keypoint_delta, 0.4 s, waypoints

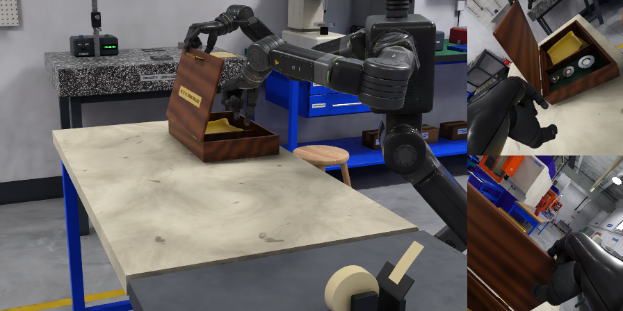R -121 277 2025, -42 85 -32, -66 -53 -53, 27, tips 15 18 125, 15 75 125, 6 44 75, -10 40 66, -21 39 59. L 22 385 1651, -6 99 10, 53 12 -84, 18, tips 15 -24 124, 15 -70 125, 6 -44 74, -10 -40 66, -21 -39 59. Base. Camera 535, 0 28 96, 100 0 0

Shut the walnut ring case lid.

R573553517497496496503500500t500500499i500499500m500500500r500501500l499500500 L501500500503500497498499504t500500500i500500500m500500500r500500500l501499499 B500500500
